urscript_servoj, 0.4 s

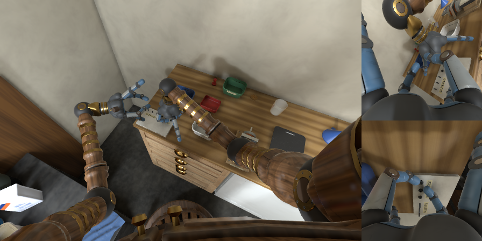R joints 24 26 -57 87 22 -101 -64, 645 -79 23, -1 0 -100, -15 99 0, 20, tips 0 -19 163, 141 0 161, 0 20 163, -142 0 161. L joints -1 15 11 83 78 -96 6, 669 36 195, 8 -98 -17, -100 -8 0, 23, tips 0 21 179, 146 0 157, 0 -21 179, -146 0 158. Torso joints 579. Base. Head -13 58. Camera 104 -15 910, 51 -12 -85, -22 -98 0
servoj([0.4241, 0.4582, -0.9963, 1.5152, 0.3908, -1.7635, -1.1246]) # right
rq_move(229) # right
set_thumb([0.000, -0.019, 0.163]) # right
set_index([0.141, 0.000, 0.161]) # right
set_middle([0.000, 0.020, 0.163]) # right
set_ring([-0.142, 0.000, 0.161]) # right
servoj([-0.0172, 0.2548, 0.1833, 1.4445, 1.3656, -1.6745, 0.1080]) # left
rq_move(225) # left
set_thumb([0.000, 0.021, 0.179]) # left
set_index([0.146, 0.000, 0.157]) # left
set_middle([0.000, -0.021, 0.179]) # left
set_ring([-0.146, 0.000, 0.158]) # left
set_torso([0.579])
set_base([0.000, 0.000, 0.0000])
set_head([-0.2224, 1.0204])

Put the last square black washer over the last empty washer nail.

servoj([0.4256, 0.4598, -0.9944, 1.5260, 0.3925, -1.7751, -1.1233]) # right
rq_move(228) # right
set_thumb([0.000, -0.020, 0.163]) # right
set_index([0.146, 0.000, 0.157]) # right
set_ring([-0.146, 0.000, 0.157]) # right
set_base([0.000, 0.000, -0.0001])
set_head([-0.2212, 1.0196])
